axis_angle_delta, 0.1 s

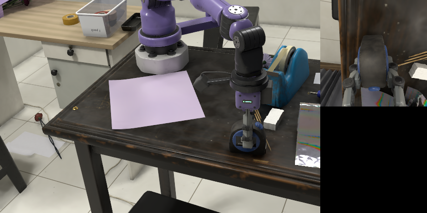R 466 21 37, 0 1 -100, -84 55 0, 31. Camera 1112 -337 572, -82 23 -53, 33 94 -10

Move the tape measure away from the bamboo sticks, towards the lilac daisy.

position: -0.4 0.1 2.2; rotation: -0.31 0.05 -0.95 1.6; gripper: 2.0
